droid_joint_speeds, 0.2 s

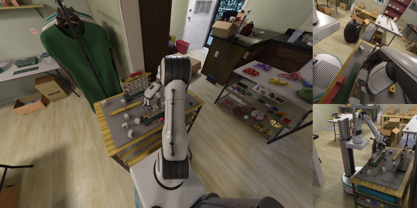R joints 30 32 93 -6 103 -155, 483 -158 151, -24 0 -97, 4 100 0, 37, tips 21 37 176, 34 94 178, 9 95 178, -14 60 80, -31 59 72. Torso joints 540. Base. Head -32 49. Camera 9 114 804, 56 -35 -75, -52 -85 0

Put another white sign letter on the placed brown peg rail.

[0.00, 0.06, 0.01, 0.04, -0.08, 0.01, 0.84, 0.000, 0.000, 0.000, 0.000, 0.000, 0.000, 0.000, 0.000, 0.000, 0.000, 0.000, 0.000, 0.000, 0.000, 0.000, 0.000, 0.000, 0.000, 0.00, 0.00, 0.00]
